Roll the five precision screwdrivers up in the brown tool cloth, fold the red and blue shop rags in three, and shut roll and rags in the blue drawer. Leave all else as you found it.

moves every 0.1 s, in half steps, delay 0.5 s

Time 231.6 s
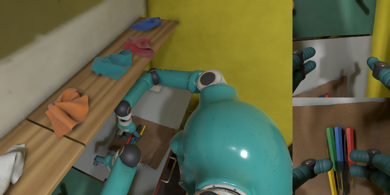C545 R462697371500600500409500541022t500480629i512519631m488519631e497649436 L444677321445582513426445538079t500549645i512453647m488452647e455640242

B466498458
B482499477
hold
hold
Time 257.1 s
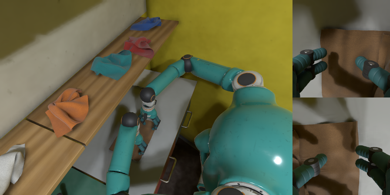C545 R488700393498600501591502458043t500469646i512530647m488530647e543637444 L471700356499600501409499542043t500530645i512470646m488470647e466651283

R498506502 L498506502500500498500
R495512505 L496514501
R493516505498500498500 L496518501498500498500
R493516505 L498516502498500498500
R493516505498500498500 L498514502498500498500
R495514505 L498514502
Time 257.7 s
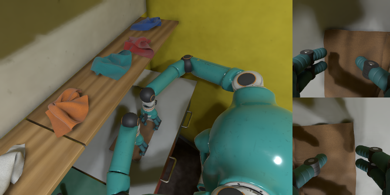C545 R488700393500600500591500458043t500469646i512530647m488530647e543638444 L471700356500600500409500542043t500530645i512470646m488470647e466652282

R497508504 L498510502
hold
hold
hold
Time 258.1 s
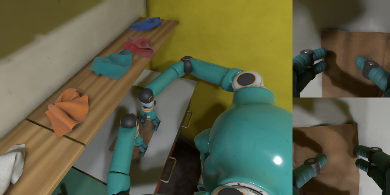C545 R487703394501600499591499459043t500469646i512530647m488530647e543639444 L471703356502600499409502542043t500530645i512470646m488470647e466653283

R500504500 L500502500
L500504500
R500504500 L500504500
Rt500499500
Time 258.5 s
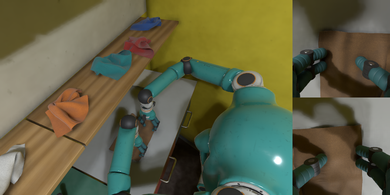C545 R487705395502600499591498459043t500470646i512530647m488530647e543640444 L470706357502600499409502542043t500530645i512470646m488470647e467654283

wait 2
R498504502t500504500i500495500m500494500 L498504502t500496500i500505500m500505500
R496504501 L495504503
R496504501t500504500i500495500 L495504503t500496500
R496504501t500504500i500495500m500494500 L496504501t500496500i500504500m500505500
R496504501t500504500i500495500m500494500 L496504501t500496500i500504500
R496504501t500504500i500495500m500494500 L496504501t500496500i500504500m500504500
R496506501t500504501i500495500m500494500 L495504503t500496500i500504500m500504500
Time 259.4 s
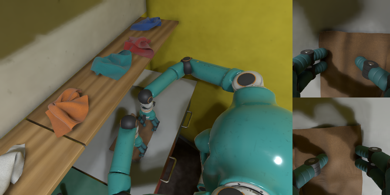C545 R486705395501600499591498458039t500472645i512528647m488527647e543640444 L470706357502600499409502542040t500529645i512472646m488472646e467654283

R496504501t500504501i500495500m500494500 L495504503t500496500i500504500m500504500
R498506502t500504500i500495500m500494500 L496504501t500496500i500504500m500504500
R498506502t500505500i500495500m500494500 L496504501i500504500m500504500
R498506502t500505500i500495500m500494500 L496504501t500497501i500504501m500504501
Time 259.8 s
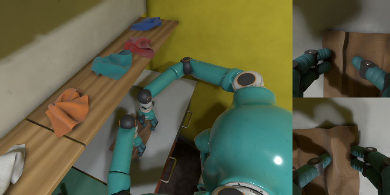C545 R485705395501600499591498459028t500476645i512522646m488521647e542640443 L469706357502600499409502542030t500524645i512477646m488478646e467653284

R495506503t500504500i500495500m500494500 L496504501t500497501i500504501m500504501
Rt500505500i500495500m500495500 L494504501t500496500i500504500m500504500
R495504503t500504500i500495500m500494500 L494506501t500495500i500506500m500506500
Rt500505500i500495500m500494500 Lt500495500i500505500m500506500
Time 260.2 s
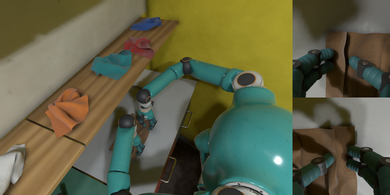C545 R484705396501600499591499458017t500481645i512516647m488514647e542640443 L468706358502600499409502542021t500520645i512482646m488482646e467653284

Rt500505500i500495500m500494500 Lt500496500i500505500m500505500
Rt500505500i500495500m500494500 L500506500t500496500i500505500m500505500
R500506502t500505500i500495500 Lt500496500i500505500m500505500
Rt500506500i500495500 Lt500496500i500505500m500505500
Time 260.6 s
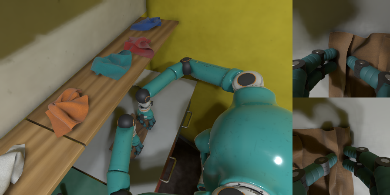C545 R483705396502600499591498459007t500486645i512511647m488508647e541640443 L467706358502600499409502542013t500516645i512486647m488486647e467653284

Rt500506499i500495499m500498499 Lt500495500i500505500m500505500
Rt500507499i500496499 Lt500495500i500505500m500505500
Rt500504498m500497498 Lt500497499i500502499m500503499
Rt500507497i500495498m500494498 Lt500493497i500505497m500506497
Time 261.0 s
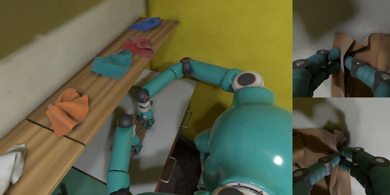C545 R483705396502600499591498459000t500490646i512505647m488503647e541640442 L467706358502600499409502542001t500511645i512492647m488493647e467653285

Rt500508496i500494498m500493497 Lt500491496i500507497m500508497
Lm500508497
Ri500496498
hold
hold
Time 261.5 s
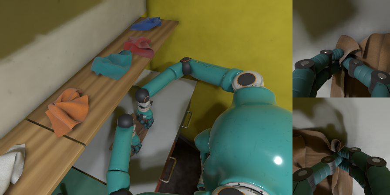C545 R483705396501600499591499459000t500493647i512502647m488502647e541640442 L467705359502600499409502542000t500509646i512496647m488495648e467653285

hold
R500500500 L498502500
R500496502 L496496499
R496486501 L496486501
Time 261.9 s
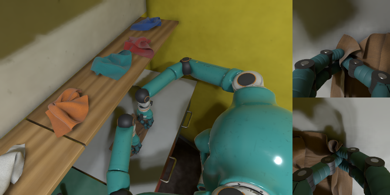C545 R483705396501600499591498459000t500494646i512499646m488501647e541640442 L467705359502600499409502542000t500509646i512497647m488496647e467653285

R494478501e496480501 L493478503
R491478503 L491478505
R489482504502500502500 L489482506
R487482506 L487482506502500502500
R487484506 L487482506
R489488504 L489486504
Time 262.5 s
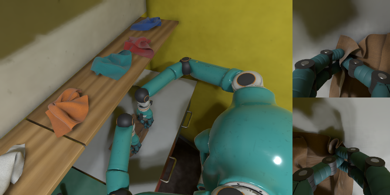C545 R483704397502600499591498459000t500496645i512499646m488500646e541640442 L466704359502600499409502542000t500509646i512497647m488496647e466652285

R493492503502500502500 L493492505500500502500
hold
hold
hold
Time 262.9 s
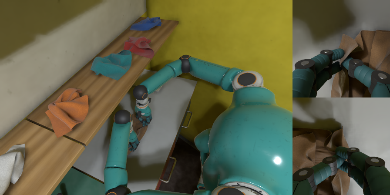C545 R480699397501600500591499459000t500497645i512499646m488500646e540636442 L464700360501600499409501542000t500509646i512497647m488496647e466649286

hold
hold
R494498501 L496498501
R489496504 L489496504502500500500
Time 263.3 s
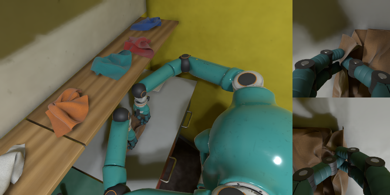C545 R479697398499600500591501458000t500497645i512499646m488500646e539635442 L462698361500600500409500542000t500509646i512497647m488496647e465648287

R485494508502500502500 L483492507502500502500
R480494509501500504500 L480492509501500504500
R478492509501500504500 L480492511501500504500
R480492509501500504500 L480492509501500504500
R485494508501500504500 L483494507501500504500
R489496506 L489496504
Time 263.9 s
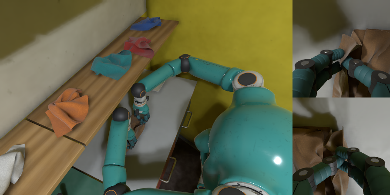C545 R478697399500600500591501458000t500497645i512499646m488500646e539635442 L461697361500600500409500542000t500509646i512497647m488496647e465648287

L495498503
R498500500 L498498502502500500500
hold
hold
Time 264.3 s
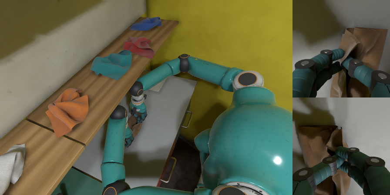C545 R473695401497600502591504459000t500497645i512499646m488500646e538634441 L457695363497600501409497542000t500509646i512497647m488496647e465646289

R500500500
hold
hold
R496500501 L496500501
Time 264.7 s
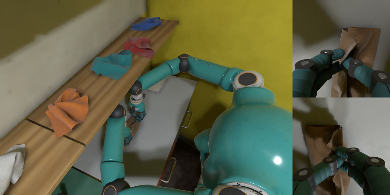C545 R472695401496600502591505458000t500497645i512499646m488500646e537634441 L455694364496600502409495542000t500509646i512497647m488496647e465645289

R491500505502500502500 L491500503
R485500508 L485500508500500502500
R480500509 L480500509
R478500511500500502500 L478500511502500502500
R476500510502500502500 L478502511502500502500
R476500510502500502500 L478500511
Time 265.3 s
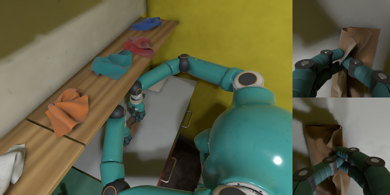C545 R471695402495600502591505459000t500497645i512499646m488500646e537634441 L455694364496600502409495542000t500509646i512497647m488496647e465645289

R476500510502500502500 L478500511502500502500
R478504511 L478502511
R480506509502500502500 L478506509502500502500
R480508509 L478508509
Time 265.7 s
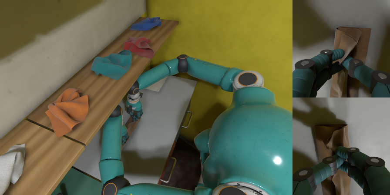C545 R467695404494600503591506459000t500497645i512499646m488500646e536634439 L450695366494600503409494541000t500509646i512497647m488496647e465644291

R478510509502500502500 L480510511500500502500
R478510511 L480510511500500502500
R480510511499500504500 L478508509502500502500
R480510509 L478510509502500502500
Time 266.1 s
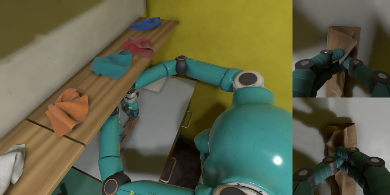C545 R462695406493600503591508459000t500497645i512499646m488500646e534634437 L446695368493600503409492541000t500509646i512497647m488496647e465643293

R480512509502500502500 L480512509501500504500
R478512509 L482512509
R480512509502500502500 L480512509
R485510508 L485510508
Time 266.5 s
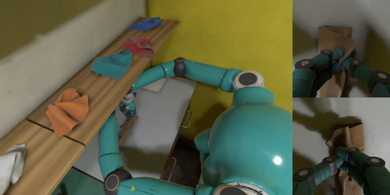C545 R458697408492600504591509459000t500497645i512499646m488500646e532635435 L441697370492600504409491541000t500509646i512497647m488496647e466643296

R489508506502500502500 L489508506502500502500
R493504503 L493504503
hold
hold
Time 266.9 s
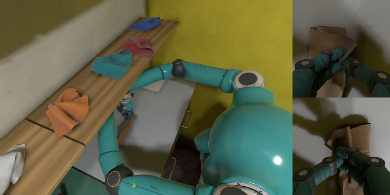C545 R453699410490599505590511459000t500497645i512500646m488500646e530636432 L437699372490599505410489541000t500509646i512497647m488496647e467643299

R496504501 L496504501
R493508503 L493506503
R491510505 L491508505
R491508505 L491508505
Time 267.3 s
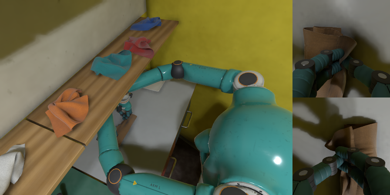C545 R451701411489599505590512459000t500497645i512500646m488500646e529637431 L435701373489599505410488541000t500509646i512496647m488496647e468643301

hold
hold
R500500500
hold
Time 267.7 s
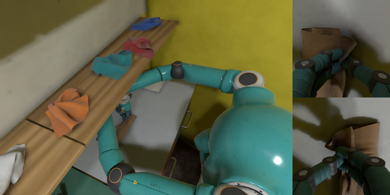C545 R450702411489599505590512459000t500497645i512500646m488500646e528637430 L434702374489599505410488541000t500509646i512496647m488496647e468643301

Lm500507497
R498502502t500499499i500503499m500502499 L498500502t500497498i500500498m500501498
R496500501t500488500i500513500m500512500 L496500501t500508499i500489499m500490499
R496500501500500502500t500484501i500518501m500517501 L495500503500500502500t500515500i500482500m500482500
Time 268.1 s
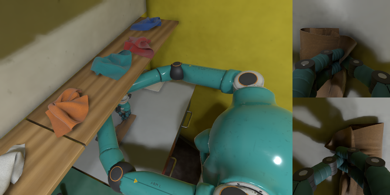C545 R449702412489599505590512459000t500497645i512500646m488500646e527637429 L433702374489599505410488541000t500509646i512496647m488496647e468643302

R496500501t500482502i500514501m500521501 L495500503t500515500i500483500m500483500
R495500503t500488501i500513501 L495500503t500509500
R494500501502500502500t500494500m500510500 L496500501502500502500i500495500
R494500501m500507500 L496500501m500497500
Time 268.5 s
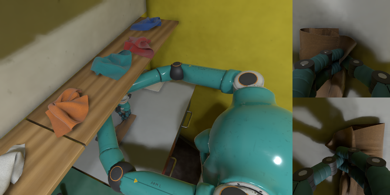C545 R449702412489599505590512459000t500496644i512501646m488501646e527637429 L433702374489599505410488541000t500508646i512495647m488495647e468643303

R496500501 L494500501
R495498503500500502500m500502500
R495498503 L495500503502500502500
R495500503502500502500m500499500 L495500503
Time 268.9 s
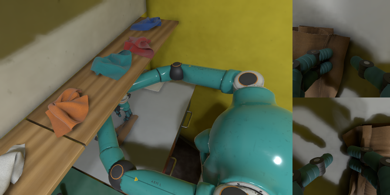C545 R448702412488599505590513459025t500477646i512519647m488520646e527638429 L432702375488599505410487541028t500523645i512479646m488479646e469643304

R496500501 L494500501
Rm500498500 L496498501500500502500
hold
L502500500
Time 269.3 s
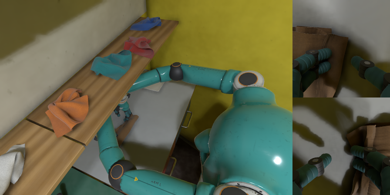C545 R447702413486599506590515459030t500476645i512522647m488525646e527637428 L431702375487599506410486541030t500524645i512478646m488477646e469642304

hold
hold
hold
R500496500502500502500 L498496500502500502500
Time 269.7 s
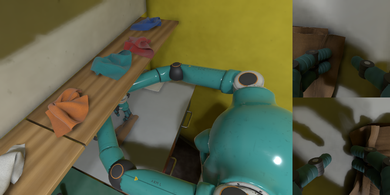C545 R446702413486599507590516459030t500476645i512522647m488523646e527637428 L430702376486599506410484541030t500524645i512478646m488477646e469642304

R498490502501500504500 L498490500
R498484502503500507500 L498484500503500507500
R498482500503500509500 L500480502505500509500
R505482497503500509500 L504482499505500509500
R511482496505502509500e515486521 L509484495503500509500
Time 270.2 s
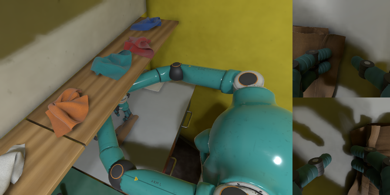C545 R446702413486599507590516459029t500476645i512522647m488523646e527637428 L430702376485599506410484541030t500524645i512478646m488477646e469642304

R515484494505500509500e517486523 L513484494503500509500
R515484492503500509500 L515484492505500507500
R513488494503500507500 L513488492503500505500
R509490495 L509492495501500504500
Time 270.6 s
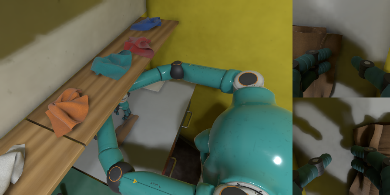C545 R446699413481598509589521460029t500476645i512522647m488523646e528636430 L429699376481598509411479540030t500524645i512478646m488477646e468642301

L504496499
L502500500
hold
hold
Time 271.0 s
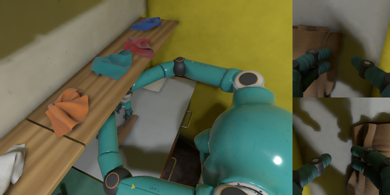C545 R448696412475596511587528460029t500476645i512522647m488523646e532634435 L432696375475596511412473540030t500524645i512478646m488477646e466642296

hold
R503500492
R506502485
R510504477
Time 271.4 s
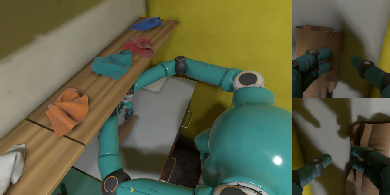C545 R449694412473596512587529460029t500476645i512522647m488523646e533633436 L433694374473596512413471540030t500524645i512478646m488477646e465642294

R511506471
R511508469
R508510475
R506512485
R503514494
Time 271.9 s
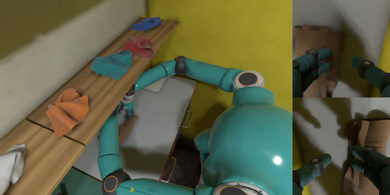C545 R450695410473596512587529460029t500476645i512522647m488523646e533633436 L433694374473596512413471540030t500524645i512478646m488477646e465642295

hold
hold
hold
hold
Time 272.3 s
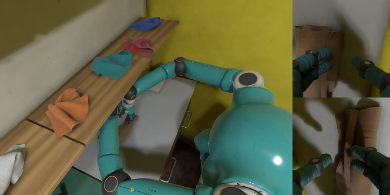C545 R452696404473596512587530460029t500476645i512522647m488523646e532635435 L433694374473596512413471540030t500524645i512478646m488477646e465642295

hold
R496502501
R493504503
R491504505
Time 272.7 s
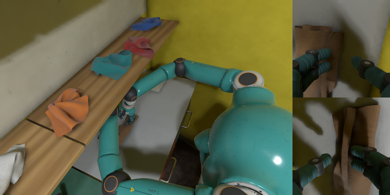C545 R452698403473596512587529460029t500476645i512522647m488523646e532636435 L433694374473596512413471540030t500524645i512478646m488477646e465642295

R489504506
R487504506
R487506506
R487506506
R487506506
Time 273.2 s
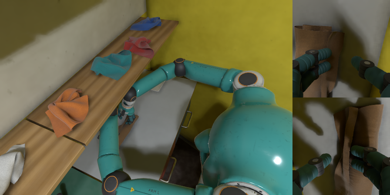C545 R451698404473596512587529460029t500476645i512522647m488523646e532636435 L433694374473596512413471540030t500524645i512478646m488477646e465642295

R485506506
R483506507
R482506509
R485506508
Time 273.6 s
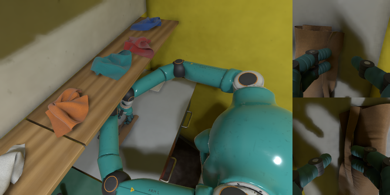C545 R449699405473596512587529460029t500476645i512522647m488523646e530636433 L433694374473596512413471540030t500524645i512478646m488477646e465642295

R489504504
R496502501
hold
hold
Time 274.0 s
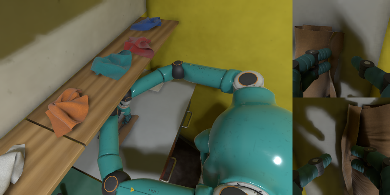C545 R445701407473596512587529460029t500476645i512522647m488523646e529637431 L433694374473596512413471540030t500524645i512478646m488477646e465642295

hold
R497502508
R492504515
R488506514
